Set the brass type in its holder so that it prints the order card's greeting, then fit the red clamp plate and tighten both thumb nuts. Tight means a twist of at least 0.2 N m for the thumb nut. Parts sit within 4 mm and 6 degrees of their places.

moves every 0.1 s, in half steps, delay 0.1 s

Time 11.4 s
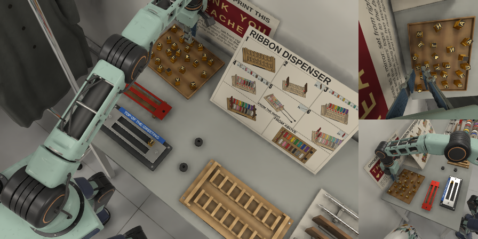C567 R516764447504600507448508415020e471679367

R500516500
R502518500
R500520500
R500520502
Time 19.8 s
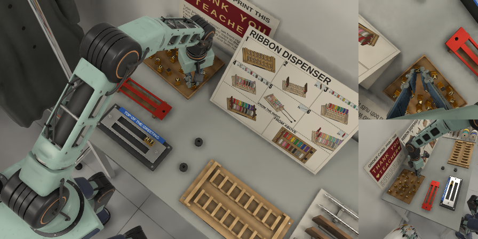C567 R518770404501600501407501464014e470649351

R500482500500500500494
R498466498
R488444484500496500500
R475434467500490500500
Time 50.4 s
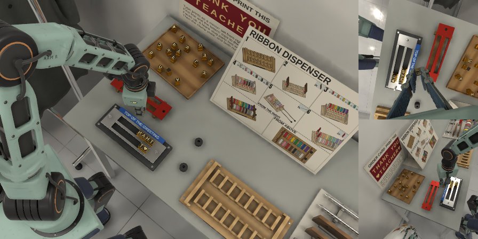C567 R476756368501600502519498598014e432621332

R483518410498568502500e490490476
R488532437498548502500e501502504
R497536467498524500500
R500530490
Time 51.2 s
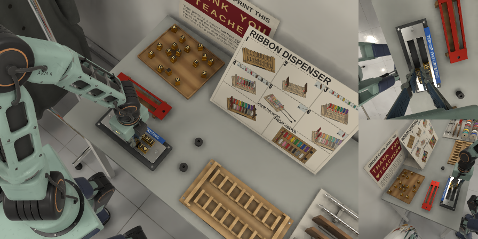C567 R472764350501600501561499579014e431619329

R502504500
R504508499
R504510499
R500510498
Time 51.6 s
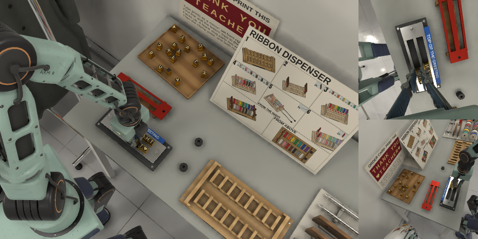C567 R473766350501600501561499579014e432619330

hold
hold
hold
R502504500
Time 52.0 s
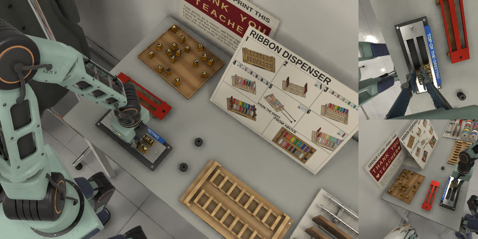C567 R473767349501600501561499579014e433620331

R504508501
R504508499
R502504498500500500510
R500502500500500500504
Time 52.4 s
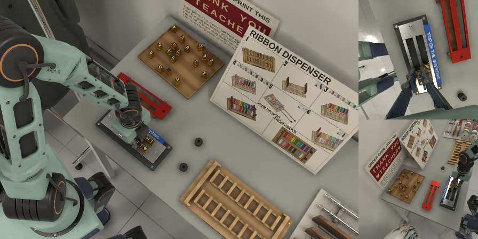C567 R473768349501600501561499579014e434621332

hold
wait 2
R500498500
R500494500
R500482500
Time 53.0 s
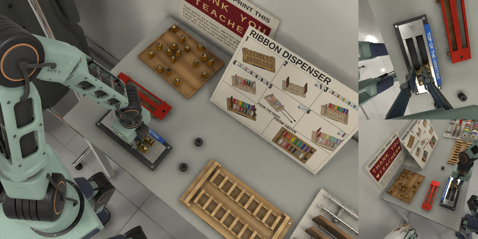C567 R473768349501600501561499579018e434621332

R501470504500498500500
R514466525500490500500
R529470547500482500504
R542482576500472500500
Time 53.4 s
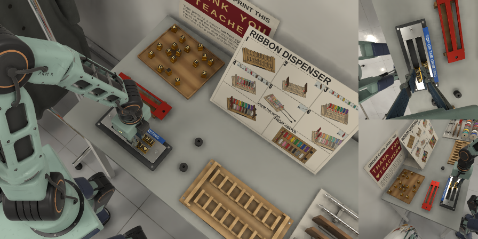C567 R474762351501600501559499581018e431619329

R553494594500464500500
R558498605500460500500
R559498607500458500500
R558500605500458498500
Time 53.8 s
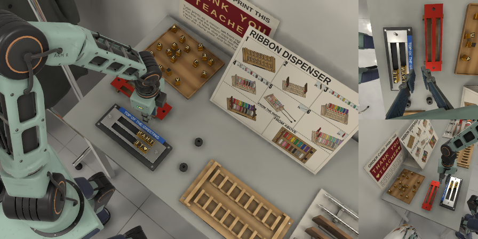C567 R486760370500600500536500593022e435625339

R560500605502458498500
R558500605502460500500e536550553
R555500596502462500500e535552548
R547508585502468498500
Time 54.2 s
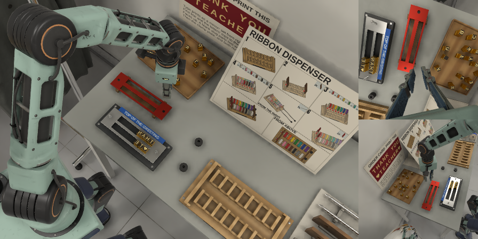C567 R499759393500600500506500600022e443635352

R538516565504476499500
R522520536504486499500
R508522512502494498500
R500514502
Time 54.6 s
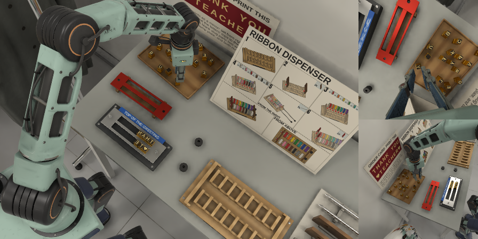C567 R507762407500600500487500599022e450645359

hold
hold
hold
R498514500
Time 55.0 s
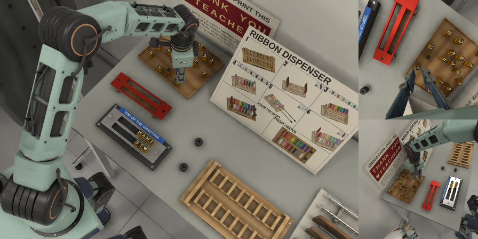C567 R507764407501600501486499599022e450646359

R498528500
R500528500
R500520500
R500510500
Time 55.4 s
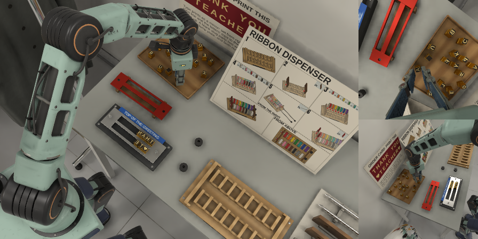C567 R507768407501600501486500599022e451648361

R500506500500500500486
hold
hold
hold
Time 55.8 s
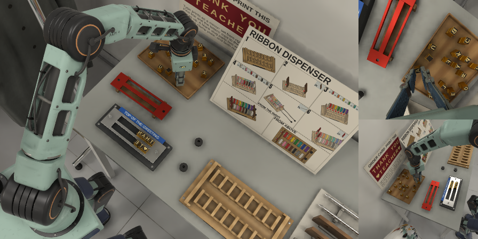C567 R507770407501600501486499599015e451649361

R498496500
R498484500
R498466498500498500500
R490444486500482500500
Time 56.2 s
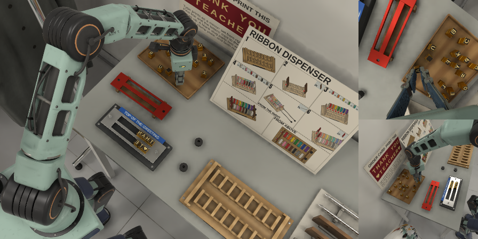C567 R506769407501600501486499599014e451648361

R481430470500462500500
R463452445500434500500
R450482425498408500500
R443498416498398500500
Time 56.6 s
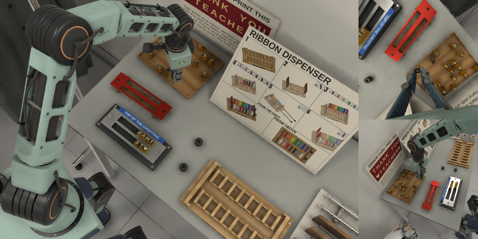C567 R502757400501600502458499591014e448636351

R441498415498396502500
R441498413498392500500
R443496414498394500500e487460433
R442498411496394499500
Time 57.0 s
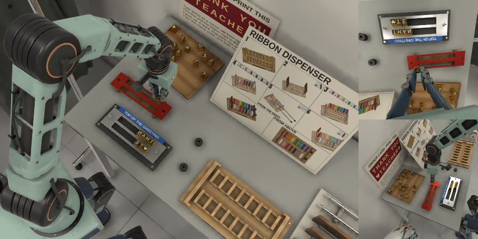C567 R489757382501600502406500534014e447624335

R439498413496394499500
R443498416498396500500
R446504420498400502500
R456520434498418502500
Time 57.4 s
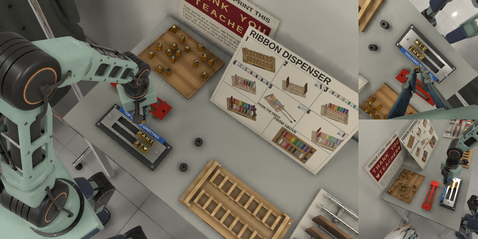C567 R476756363502600502410502457014e443617320

R469534454498444500500
R486534477498470500500
R495526493
R498514500
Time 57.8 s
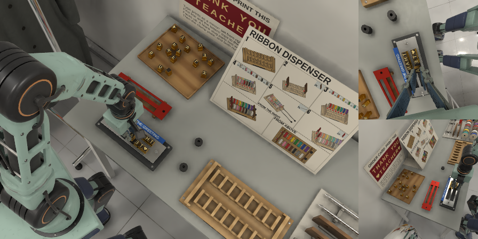C567 R469762353501600501439502421014e443616316

R500504500
hold
hold
R502504498
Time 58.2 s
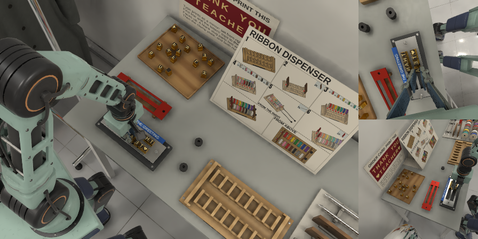C567 R469764353501600501439501421014e444617318

R503508496
R503510496
R502510498
R500506500
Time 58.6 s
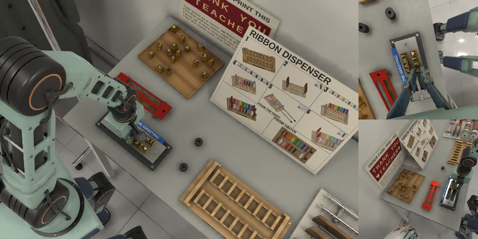C567 R469766352501600501439501421014e445617319

hold
hold
hold
R502504498
